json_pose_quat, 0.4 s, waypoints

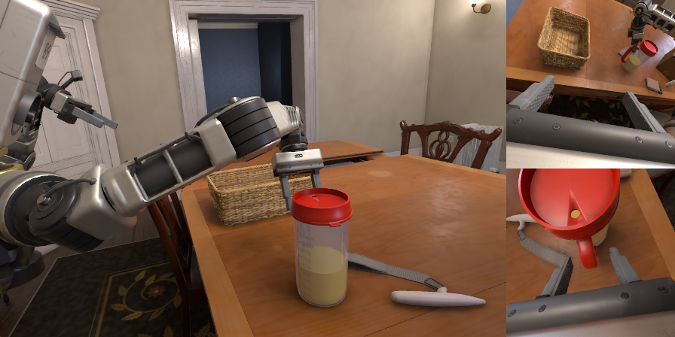R 400 -481 252, -41 -29 -87, -59 81 0, 59. L 352 77 446, 42 -72 -56, -80 -58 15, 110. Camera -187 -661 506, 86 44 -26, 44 -89 -7
{"right": {"position": [0.400, -0.481, 0.252], "rotation": [0.246, 0.298, -0.919, 0.079], "gripper": 0.059}, "left": {"position": [0.352, 0.077, 0.446], "rotation": [0.271, 0.801, -0.369, 0.386], "gripper": 0.110}}

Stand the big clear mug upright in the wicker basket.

{"right": {"position": [0.378, -0.498, 0.218]}}
